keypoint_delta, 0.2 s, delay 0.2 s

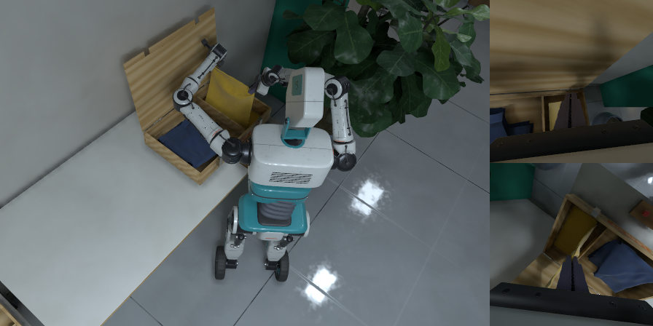R 225 1429 1443, -31 86 40, -26 32 -91, 3. L 15 1429 1599, -11 82 56, 55 -42 72, 3. Base. Camera 2528, 11 82 57, 99 -13 0

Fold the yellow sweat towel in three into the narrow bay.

R510517514501503496503500504 L512518515496502496501498503 B500500500
